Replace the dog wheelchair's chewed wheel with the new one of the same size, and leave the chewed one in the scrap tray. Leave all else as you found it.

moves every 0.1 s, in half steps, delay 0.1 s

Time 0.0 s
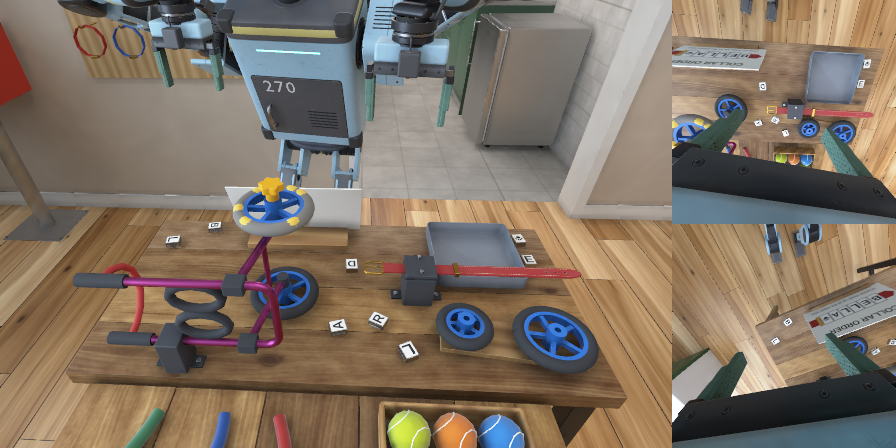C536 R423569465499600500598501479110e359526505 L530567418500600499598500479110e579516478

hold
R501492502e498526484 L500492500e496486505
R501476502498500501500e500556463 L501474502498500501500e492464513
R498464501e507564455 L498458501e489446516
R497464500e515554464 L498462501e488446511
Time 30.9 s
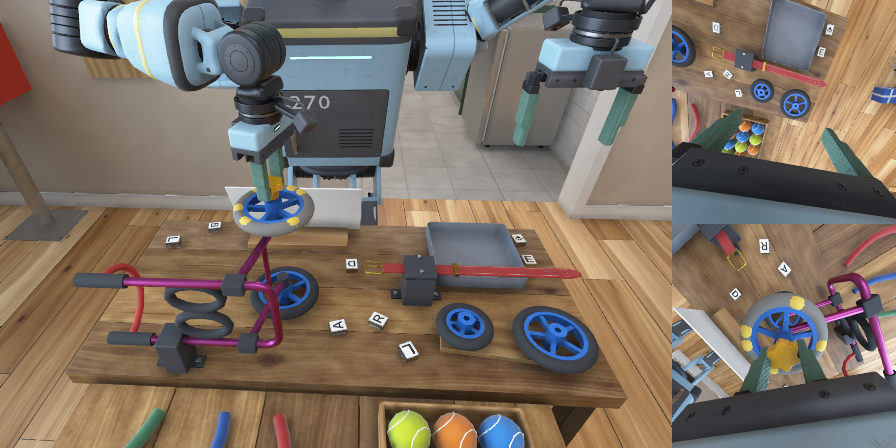C536 R474588391500600501475501403036e403530421 L580560382500600499600500501110e611505453

R502500499497390500500
R503500500497392500500
R503500500497392500500
R501500502496390498500e496514498
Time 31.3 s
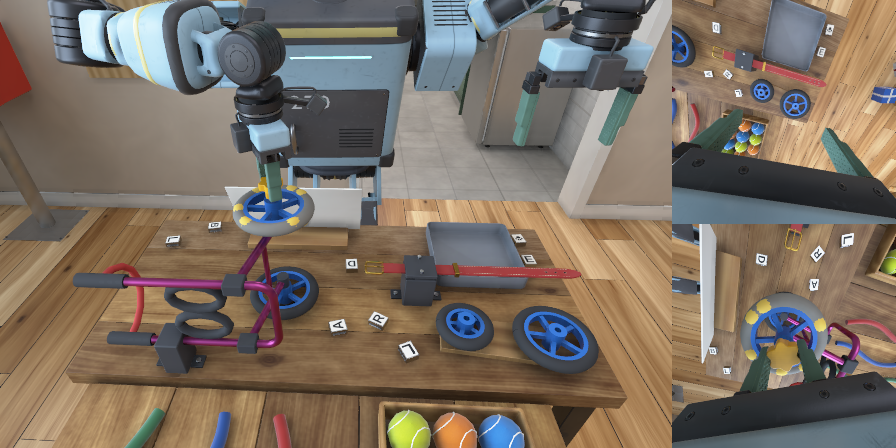C536 R474588391499600501553501415036e403533420 L580560382500600499600500501110e611505453

R501500502496390498500
R501500502499390498500
R501500502499390498500e496514498
R501500502499392498500
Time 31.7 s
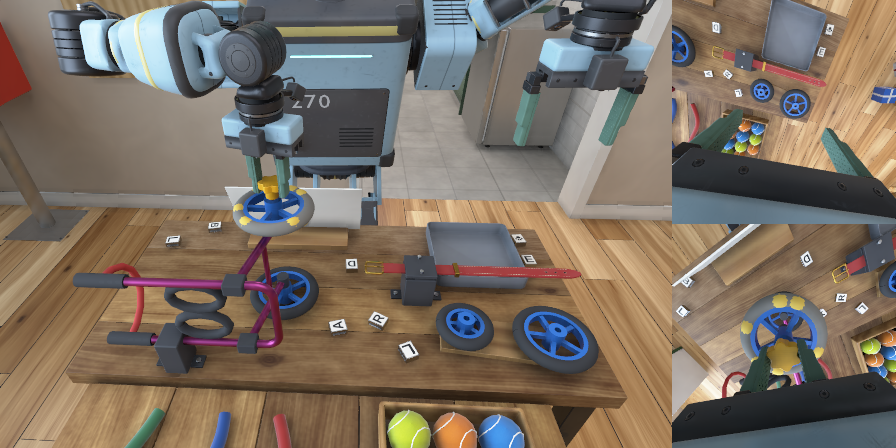C536 R474588391499600500598501480036e403536420 L580560382500600499600500501110e611505453

R501500502499392498500
R498500501499390498500e493512500
R498500501499396498500
R498500501499434498500
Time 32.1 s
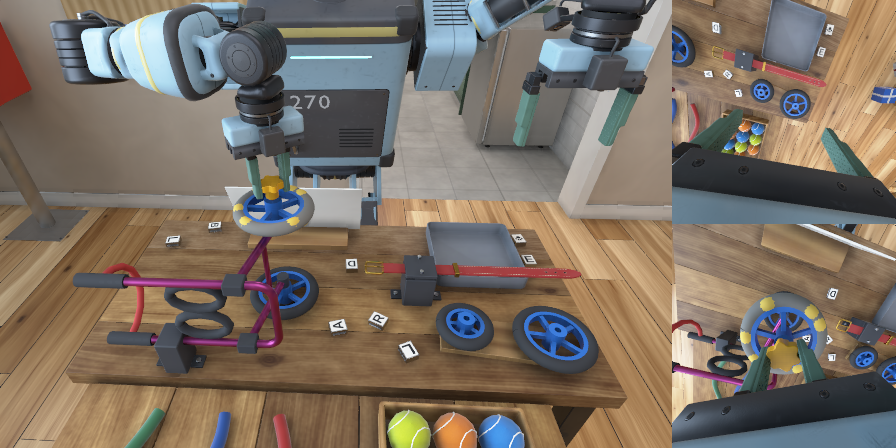C536 R474588391499600500583500556036e403539419 L580560382500600499600500501110e611505453

hold
hold
hold
R498500501499500498513
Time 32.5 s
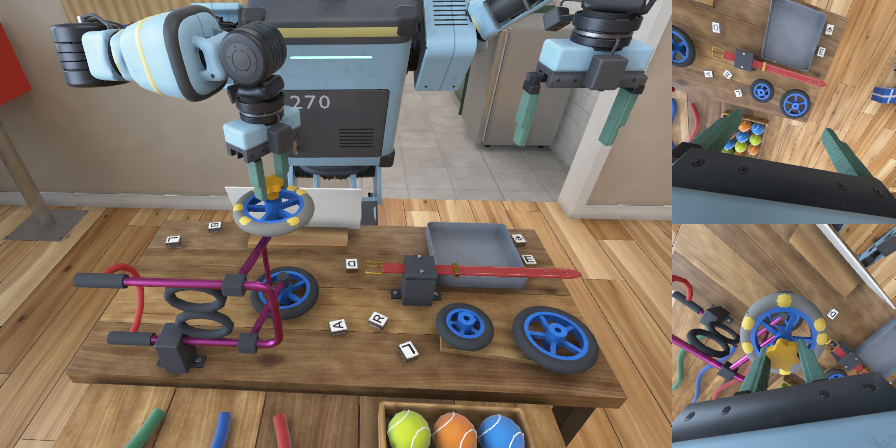C536 R474588391499600500563500578036e403540419 L581560382500600499600500501110e611505453

hold
hold
hold
R500500500500526500500
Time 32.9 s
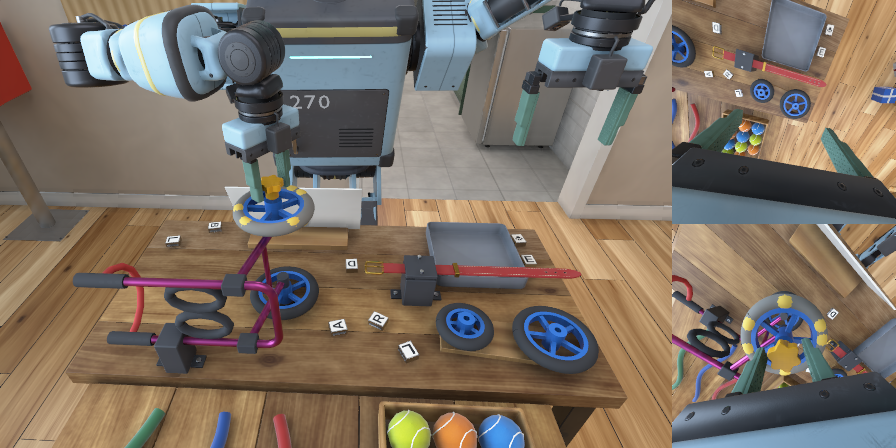C536 R474588391500600500563500578049e402540419 L580560382500600499600500501110e611505453

R500500500502568499500
R500500500502598499500e498486504
R500500500502608499500
R500500500500608500500
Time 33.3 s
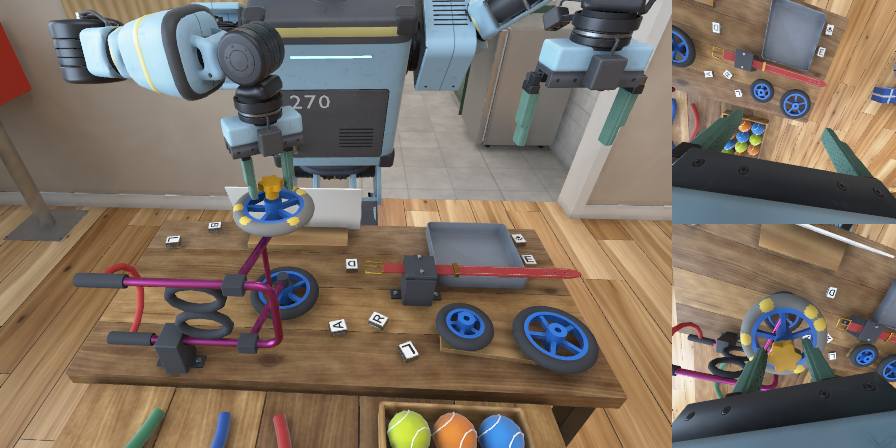C536 R474588391500600500593500536049e402539419 L580560382500600499600500501110e611505453

R500500500500608500500e504484502
R502500499502610499500
R500500500502610499500
R500500500502610499500e502484503
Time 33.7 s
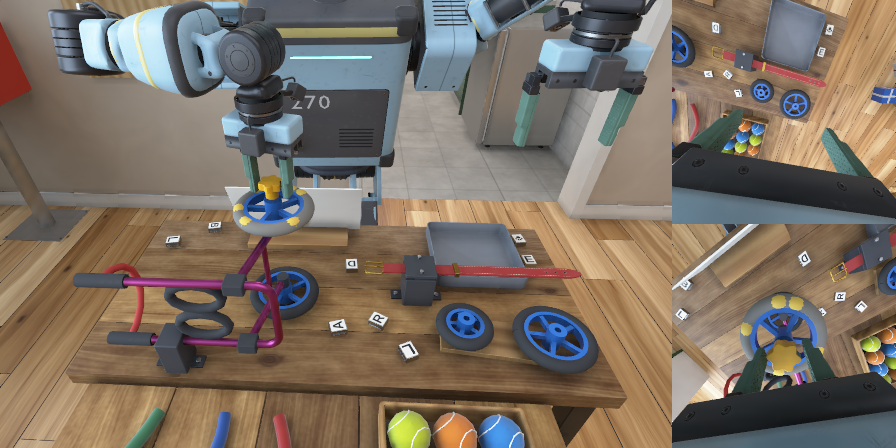C536 R474588391500600500591500458049e402536420 L580560382500600499600500501110e611505453

R500500500502608499500
R500500500500608500500
R500498500500610500500
R501500502502610499500e502482503
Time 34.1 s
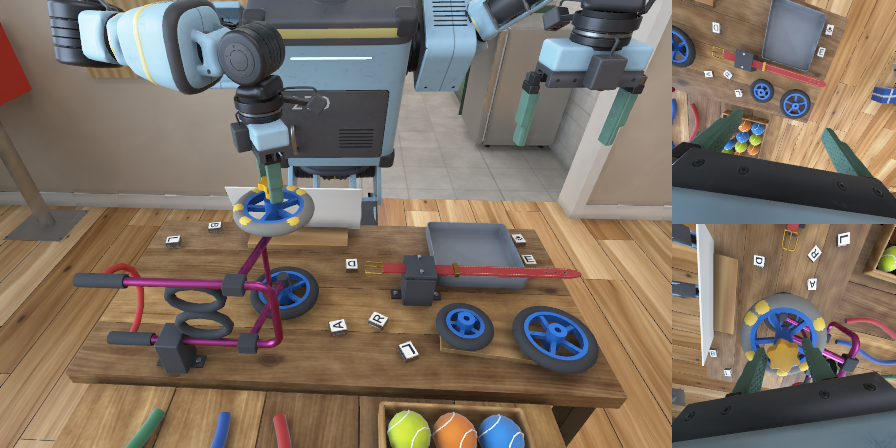C536 R474588391500600500532500405049e403533421 L580560382500600499600500501110e611505453

R500500500502608499500
R500500500502608499500
R500502500500610500500e505478506
R500498500500608500500
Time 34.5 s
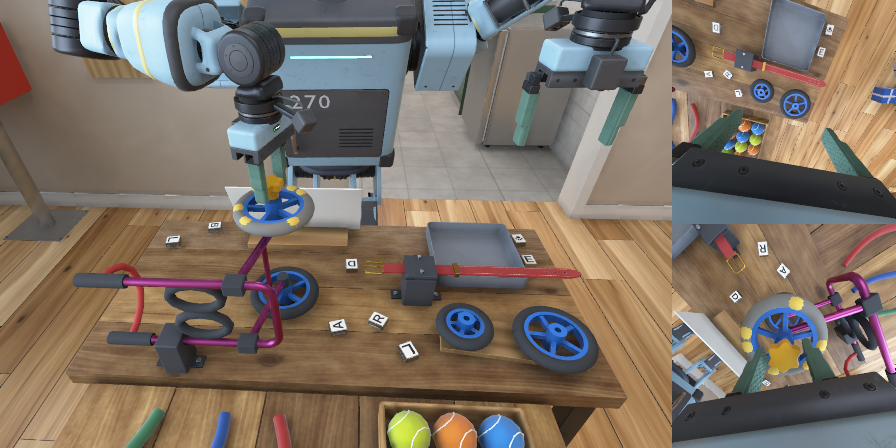C536 R474588391500600500454500411049e403530422 L580560382500600499600500501110e611505453

R500498500502608499500
R500498500502610499500
R500502500502610499500e508476507
R500502500500610500500
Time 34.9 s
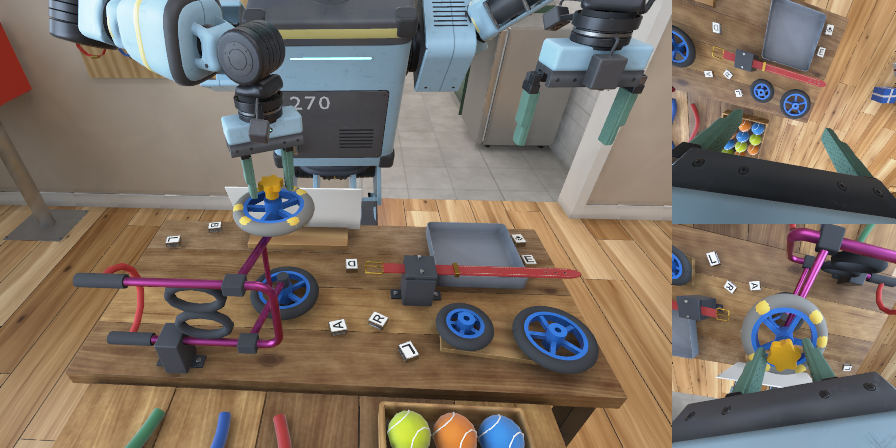C536 R474588391500600500404500472049e404525423 L580560382500600499600500501110e611505453

R501500502501608502500
R501502502503608500500
R500498500502608499500
R500500500500610500500e510472510
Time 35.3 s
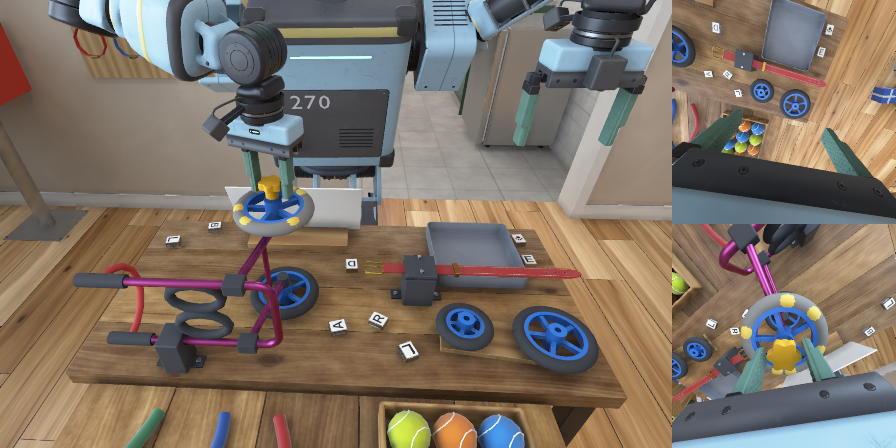C536 R474588391500600500413500549049e406520424 L580560382500600499600500501110e611505453

R500500500500610500500
R502500499500586500500
R500500500502542499500
hold
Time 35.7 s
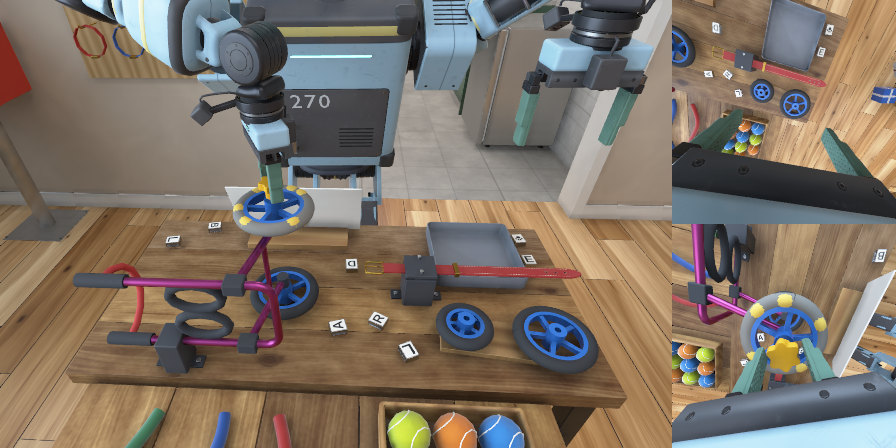C536 R474588391500600500463500593049e408515426 L580560382500600499600500501110e611505453

hold
R500500500500500500460
R500500500500500500460
R500500500500500500460
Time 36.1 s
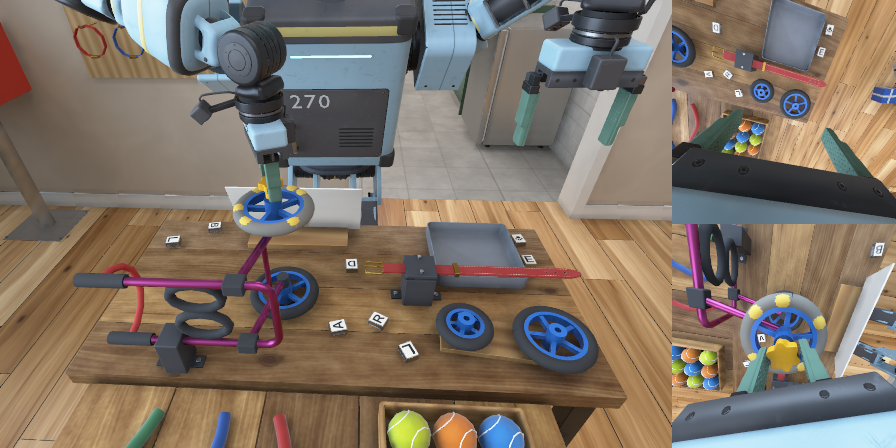C536 R474588391500600500465500594037e407515426 L580560382500600499600500501110e611505453

hold
R500500500498476501500
R500500500498436501500
R500500500498406501500e491518494
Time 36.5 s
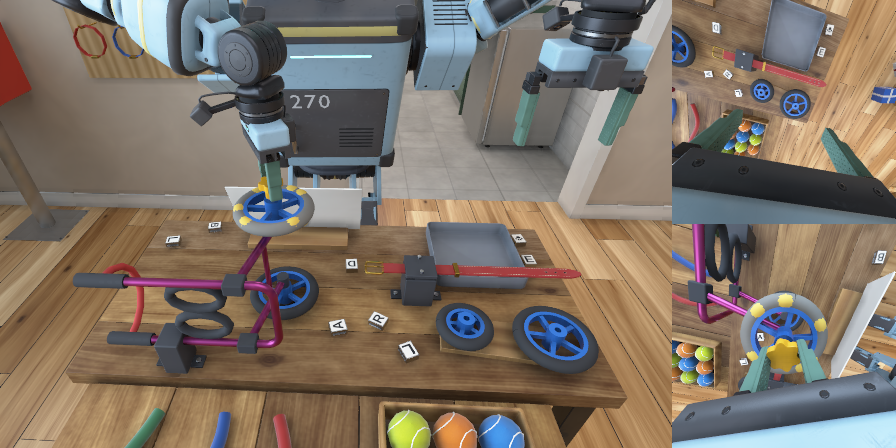C536 R474588391500600500453500588036e407516426 L580560382500600499600500501110e611505453

R500498500498398501500
R500498500497396500500
R500498500497396500500
R500498500497396500500e494516495
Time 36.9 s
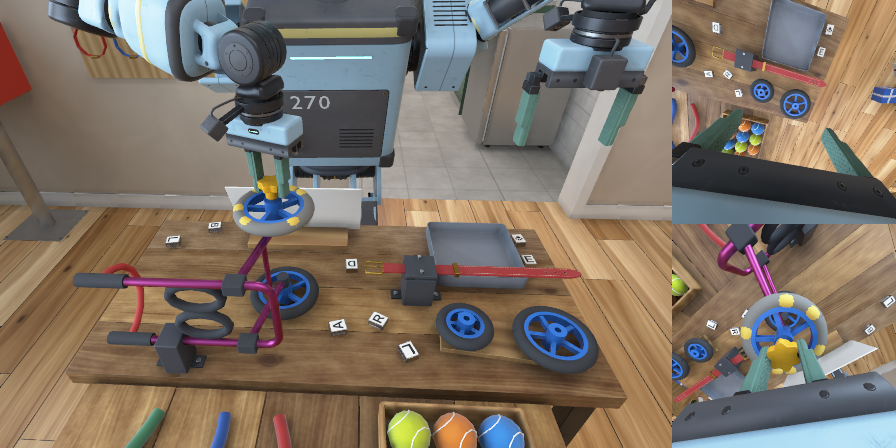C536 R474588391500600501405500532036e405521424 L580560382500600499600500501110e611505453

R500496500497396500500
R502496499497396500500
R502496499497396500500
R502496499497396500500e492512499
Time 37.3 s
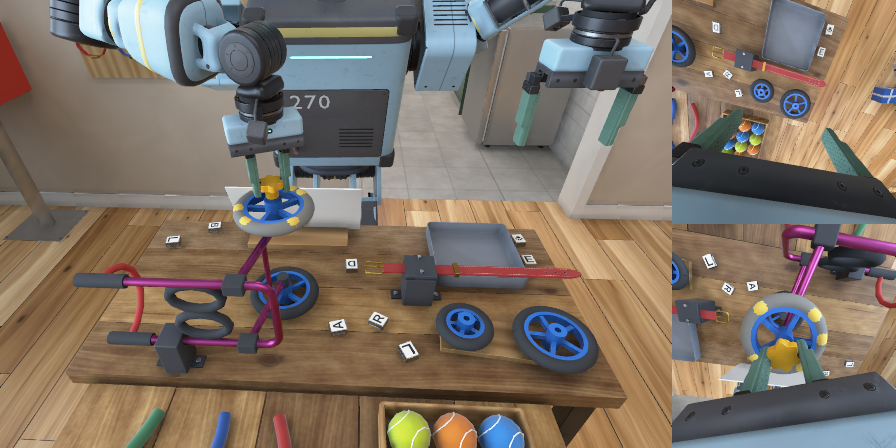C536 R474588391499600501406500467036e404525423 L580560382500600499600500501110e611505453

R502494499498396497500
R502494499499396498500
R502494499497396500500
R502494499498396497500e493512498
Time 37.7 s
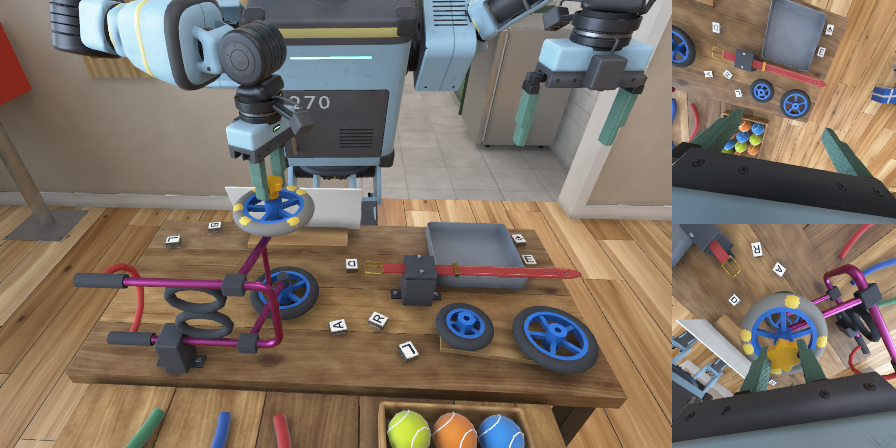C536 R474588391499600501464500407036e404529422 L580560382500600499600500501110e611505453

R502492499499396498500
R502492499499398498500
R500492500499396498500
R500492500497396500500e494510499
